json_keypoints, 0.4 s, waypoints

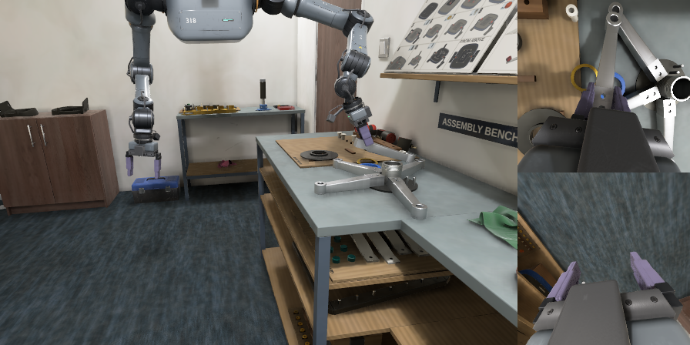R 172 -295 -10, 4 -11 -99, -21 -97 10, 94. L 338 516 103, 8 41 -91, 98 -20 0, 34. Base. Camera 1425 -28 363, -94 13 -30, 15 99 -3
{"right": {"points": [167.2, -281.4, 109.4, 183.4, -239.6, -15.7, 159.9, -350.5, -3.9]}, "left": {"points": [327.4, 467.4, 212.3, 364.0, 511.0, 103.3, 311.2, 521.8, 103.2]}, "base": [0.0, 0.0, 0.000]}

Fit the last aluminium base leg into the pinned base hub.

{"right": {"points": [167.1, -281.3, 109.3, 183.2, -239.5, -15.7, 159.7, -350.4, -3.9]}, "left": {"points": [387.2, 496.6, 215.8, 421.1, 540.5, 107.2, 378.3, 550.6, 106.8]}, "base": [0.1, 0.1, 0.000]}
